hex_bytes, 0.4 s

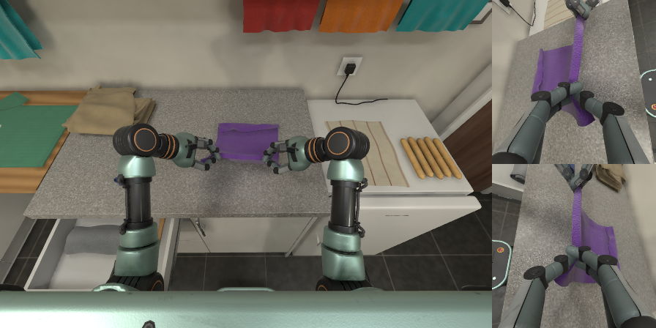R 65 528 371, -63 70 34, 0 -44 90, 0, tips 0 -5 145, 12 -4 144, -12 7 146. L -93 527 382, 58 73 37, 0 45 -89, 0, tips 0 5 145, 12 5 143, -12 -8 146. Base. Head 0 56. Camera 829, 0 83 56, 100 0 0

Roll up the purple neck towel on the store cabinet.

8D7858702775854781FED8008008008008008008008008008CC7C76E287C82F865FFF800800800800800800800800800800800800800800
